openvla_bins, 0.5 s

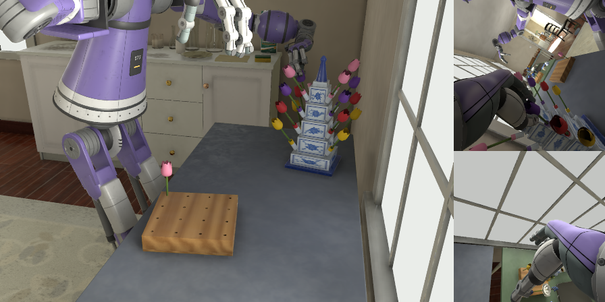R -21 -151 582, -1 92 40, 73 28 -62, 96, tips 15 -12 123, 21 106 124, 4 106 125, -13 107 122. L 250 -260 1458, 14 97 -21, 53 11 84, 22, tips 15 -28 124, 24 -66 126, 7 -65 125, -10 -40 64. Base. Camera 622, 1 -92 -40

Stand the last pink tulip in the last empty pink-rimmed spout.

128 128 128 128 128 128 255 128 128 128 128 128 128 128 128 128 128 128 128 128 128 128 128 128 128 97 128 133 128 128 123 128 128 123 128 128 128 128 128 128 128
